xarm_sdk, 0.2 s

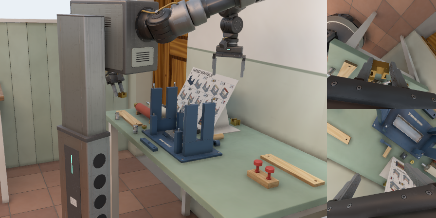R 417 -329 322, 0 0 -100, -43 90 0, 110. L 488 486 73, 3 -40 -92, 100 6 1, 42. Base. Camera -909 -1165 582, 71 65 -27, 68 -73 3
right.set_servo_cartesian([417.3, -328.9, 321.7, -179.9, 0.2, -154.4])
right.set_gripper_position(850)
left.set_servo_cartesian([488.4, 486.1, 72.8, 179.7, 23.5, 93.5])
left.set_gripper_position(322)
base.move(0.0, 0.0, 0.0)

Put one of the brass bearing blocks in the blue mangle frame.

right.set_servo_cartesian([417.7, -329.5, 321.3, -179.9, 0.2, -154.4])
left.set_servo_cartesian([469.9, 424.6, 95.5, 180.0, 24.2, 90.8])
left.set_gripper_position(229)
